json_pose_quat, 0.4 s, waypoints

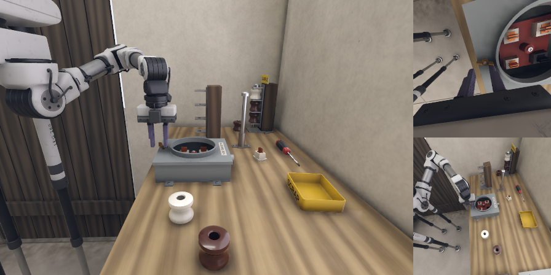R 571 20 96, -1 0 -100, 100 2 -1, 30. Base. Camera 708 -596 330, 2 94 -33, 100 -2 1
{"arm": {"position": [0.571, 0.020, 0.096], "rotation": [0.003, -0.701, -0.713, 0.003], "gripper": 0.030}, "base": [0.000, 0.000, 0.000]}

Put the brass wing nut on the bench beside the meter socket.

{"arm": {"position": [0.575, 0.035, 0.096], "rotation": [0.004, -0.703, -0.712, 0.002]}}
